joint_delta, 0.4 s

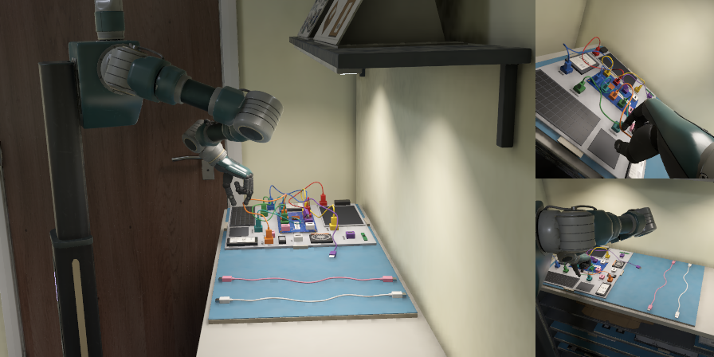R joints 69 38 -114 134 19 -97 121, 366 -74 109, 1 -1 -100, 96 -27 1, 9, tips 15 30 124, 15 64 125, 7 43 73, -10 41 62, -21 39 58. Torso joints 857. Camera -222 -1780 593, 36 91 -23, 93 -37 -3

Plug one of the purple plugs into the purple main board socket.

R576514551538618484442504t500497500i500502500m500501501r500500503l500500501
